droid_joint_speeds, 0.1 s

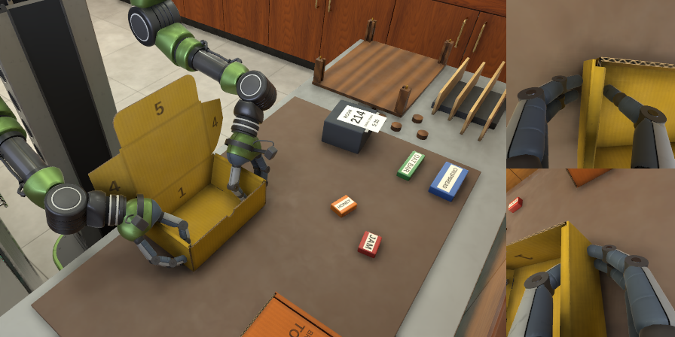R joints -6 -5 77 84 -52 32, 549 -50 48, 71 31 -63, 12 -94 -32, 5, tips 0 -15 144, 12 4 143, -12 11 146. L joints 7 -4 89 50 -74 76, 506 176 42, 30 -9 -95, 14 -98 13, 29, tips 0 25 144, 12 -19 144, -12 -23 145. Torso joints 725. Base. Camera 995 -258 733, -54 49 -68, 67 74 0

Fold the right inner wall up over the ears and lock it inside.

[0.00, -0.01, 0.01, 0.00, 0.00, 0.00, 1.00, 0.000, 0.000, 0.000, 0.000, 0.000, 0.000, 0.000, 0.000, 0.000, 0.00, -0.01, 0.01, 0.00, 0.00, 0.00, 0.79, 0.000, 0.000, 0.000, 0.000, 0.000, 0.000, 0.000, 0.000, 0.000, 0.000, 0.000, 0.000, 0.00]
